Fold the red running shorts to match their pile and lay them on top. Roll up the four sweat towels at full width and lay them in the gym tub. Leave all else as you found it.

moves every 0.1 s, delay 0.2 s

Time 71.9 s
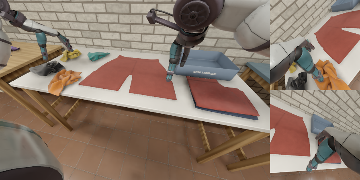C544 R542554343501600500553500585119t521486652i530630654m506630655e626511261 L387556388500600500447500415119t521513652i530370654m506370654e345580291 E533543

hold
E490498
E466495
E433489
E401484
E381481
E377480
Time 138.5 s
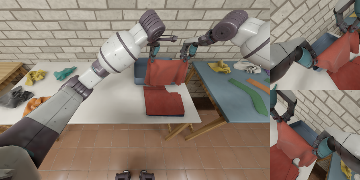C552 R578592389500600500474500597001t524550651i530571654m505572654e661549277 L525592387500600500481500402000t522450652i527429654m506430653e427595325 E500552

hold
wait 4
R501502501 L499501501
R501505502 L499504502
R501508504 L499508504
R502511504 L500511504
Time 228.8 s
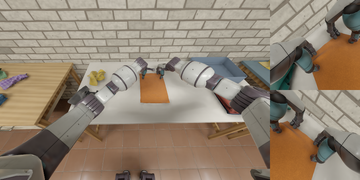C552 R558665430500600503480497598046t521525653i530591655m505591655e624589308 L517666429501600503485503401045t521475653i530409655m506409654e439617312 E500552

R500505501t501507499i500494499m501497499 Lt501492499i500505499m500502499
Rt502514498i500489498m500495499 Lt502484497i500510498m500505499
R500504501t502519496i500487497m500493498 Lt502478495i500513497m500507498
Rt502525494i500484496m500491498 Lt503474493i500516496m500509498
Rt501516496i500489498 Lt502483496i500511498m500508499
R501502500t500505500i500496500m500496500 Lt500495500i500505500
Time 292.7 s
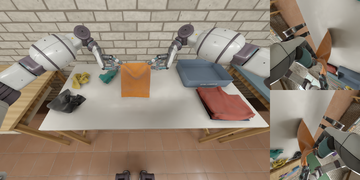C552 R524598382404527498520565427000t516548652i526568654m509556578e635556310 L472598381596527510510436576000t517453653i525433654m509444578e366574300 E500552

hold
hold
R500500500498501500500 L500499499498500499500
R500497500490503501500 L499496499491497498500
R500494501482505501500e492500507 L498495499483495498500
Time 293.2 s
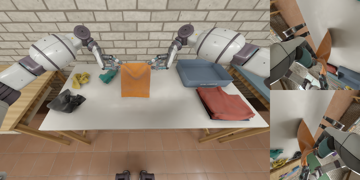C552 R524598382404527498520565426000t515548652i525568654m509556578e635556310 L472598381596527510510436576000t517453653i525433654m509444578e366574300 E500552

R500496501478506500500t507515496i502486495e491501509 L498496500478494497500
R500499501477506500500t508518494i503482493e490504508 L499499501476494497500t507482494i503515494
R500502500476506501500t509521492i504479491 L500502500476494498500t507479493i503518493
R501498501476506501500t509524491i504476490 L501499500477494498500t508476491i504521491
R500501499476506500500t510527489i505473488 L501501499476494498500t508473489i504523489
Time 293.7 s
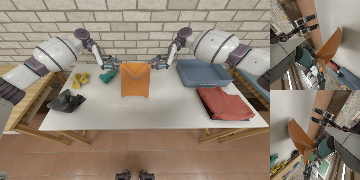C552 R524596382404526499511535407000t515549652i525568654m509556578e631558313 L471596380596526511499466594000t516453653i525433654m509444578e368576302 E500552

R500501499476506500500t509530487i503471486 L500501499476494497500t508469487i503526487
R500501500476506501500 L499500500477494497500t508469487i501527486
R500501500476506501500t510531487i504471486e496508502 L500501500476494497500
R500501500476506501500 L500501500476494498500t510470487
R500500500476507501500 L500501500476494498500e499507496
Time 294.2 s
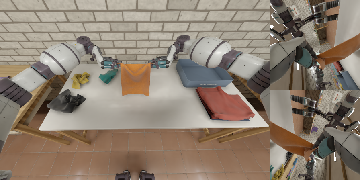C552 R524596382403526498499490400000t514549652i526566654m509556578e627563315 L471596381596526511486510599000t515450652i526434654m509444578e371580303 E500552

R500501500475507500500 L500500500476493497500t510473489i504524488
R501501499475507500500 L500500499475493497500t511472488i505525488
R500500499475506501500 L500501499475493497500t511470488i505527487
R500500500475507501500 L500500500475493497500
R500501500476507501500e508506491 L500501500475493497500
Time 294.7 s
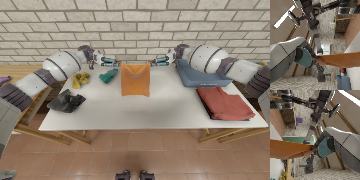C552 R524596382404527498487447416000t513549652i526566654m509556578e628567314 L471596380596526510477553581000t513450652i525435653m509444578e370584300 E500552

R501500500476507501500 L499500500476493498500t512470487
R501500499475507500500 L499501499476493498500
R500501499475507500500 L500500499475493497500
R500500499475507501500 L500501499475493497500t512470487e487502484
R500500500475508501500 L500501499475493497500
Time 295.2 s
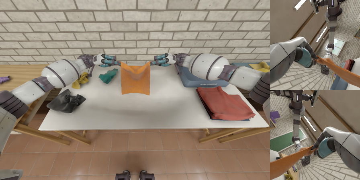C552 R524596382404526497478415452000t512549652i526565654m509556578e632570309 L471596381596526510472585545000t513450652i525436653m509444578e366588294 E500552

R500501499475508500500 L500500499475492498500
R501500499475507500500e515497485 L500501499475492498500i505526487
R501499499476507500500 L499499499476493497500
R500500500477507500500 L499500499477493498500
R500501499486505500500i504473486 L500501499486495499500
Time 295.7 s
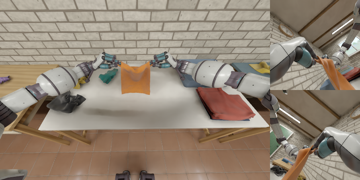C552 R524596382403526497474403499000t511550651i526564654m509556578e639571302 L471596380596526510474597498000t512449651i526436653m509444578e360588285 E500552

R500500499495502500500
Rt513528489i503475488 Lt512473489i504523488
Rt512521493i502482492m500500499 L500501501500500500500t511479493i502517493m500500499
Rt512515496i501488495 Lt510486496i501510496
Rt512514497i501489496 Lt511487497
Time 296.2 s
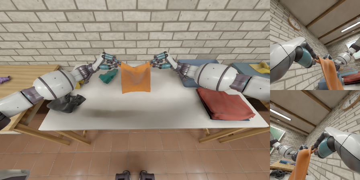C552 R524596382403526498474405517000t511550651i527564654m509556578e643570298 L471596380596525510477595480000t512449651i526437653m509444578e356588280 E500552

Li502510496
Rm500500501 Lm500500501
Lt511486496
Rt512515496
hold
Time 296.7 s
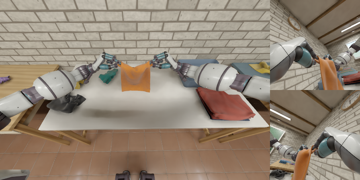C552 R524596382403526498474405517000t510549652i525565654m509556578e643570298 L471596380596525510477595480000t512450652i526436654m509444578e357588280 E500552

hold
hold
hold
hold
hold
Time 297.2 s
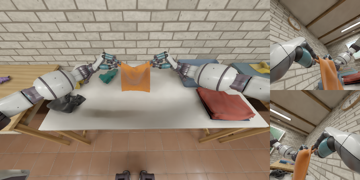C552 R524596382403526498474405517000t510549652i525565654m509556578e643570298 L471596380596525510477595480000t512450652i526436654m509444578e357588280 E500552

R501500500490503500500 L500499500489497500500
R501499499480506500500 L500498500479494499500
R501499498476507500500t512516496i502486495 L500498498475492498500t511484495i502512495
R500499498475507500500t513520494i503483493e513490485 L500499498475492498500t511481494i502515494
R500500499475507500500t514523492i504480491 L499499499475493498500t512478492i503518492
R501499501475507500500t514527490i504478489 L499499500475493498500t512475491i503521490
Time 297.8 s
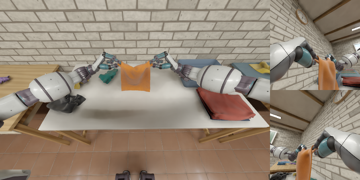C552 R524596382403526498476412540000t510549652i525564654m509556578e647569293 L471596380596526511481588456000t512450652i526436654m509444578e353586276 E500552

R500502501475507499500t514530489i505475488 L500502500475493498500t511472489i500523488
R500500500475507499500t515532487i506472486 L500500500475493498500t510474488i497523487
R500499499475507500500 L500499500476493498500i502526487
R501499500476508500500 L500499500476492498500i503526486
R500499500476507499500 L500500500476493499500
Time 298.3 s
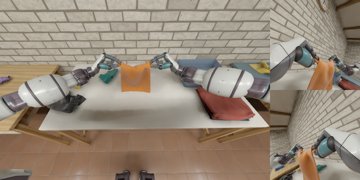C552 R524596382403526497482441578000t510550651i526563654m509556578e653564287 L471596380596526510493559420000t510445650i527437653m509444578e347582269 E500552

R500499500476507499500 L500499500476493499500t515474489
R500499500476507499500 L499499500476493499500
R501500500477506499500t516532487 L500501499476494499500i504525487
R501499501477506499500 L500499500477494498500
R500500500477506499500 L500500501477493499500
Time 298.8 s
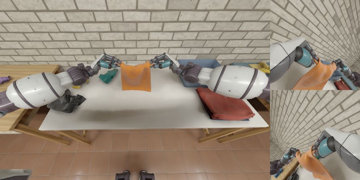C552 R524596382403525498493482598000t509550651i526562654m509556578e657559282 L471596380596526511506517402000t509444649i527439653m509444578e344578266 E500552

R500500500477506499500 L500500501477493499500
R500499500478506499500e500479505 L500499500478494499500
R500499501478506499500 L500499500478495499500
R499501500477506499500 L500500500478494499500
R499497501478506499500i505476487 L500498501478494499500
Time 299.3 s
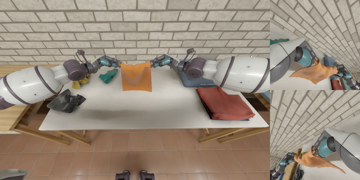C552 R524596381403525498506529596000t507553650i526560653m509556578e657547284 L471596380596525511519470406000t508443649i527441652m509444578e344572269 E500552

R500501500480505499500 L500500500480495499500
R500499500488502499500t517528489 L500500500488497500500
R500500500
R500500500499500499500t517524491i504480489 Lt516480492i503516491
Rt516517495i502487494m500500499 Lt515487497i501508496m500501499
